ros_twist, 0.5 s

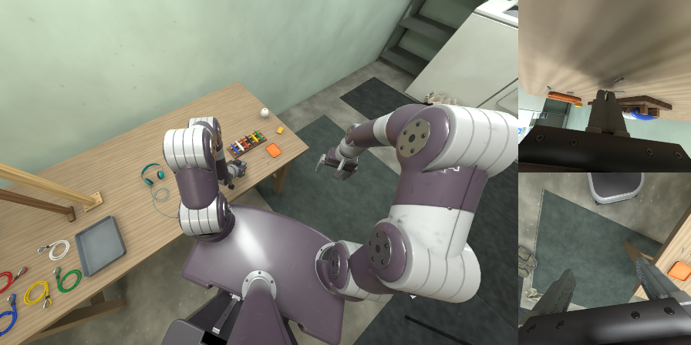R 397 -141 243, 0 0 -100, 0 100 0, 94. L 428 265 26, 76 -9 -65, 12 99 0, 3. Camera 3 23 855, 43 15 -89, 34 -94 0

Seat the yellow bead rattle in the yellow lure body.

right_twist: {linear: {x: 0.000, y: -0.001, z: 0.000}, angular: {x: 0.00, y: 0.00, z: 0.00}}
right_gripper: {position: 0.094}
left_twist: {linear: {x: 0.057, y: 0.000, z: 0.108}, angular: {x: -0.14, y: 0.47, z: 0.82}}
left_gripper: {position: 0.003}
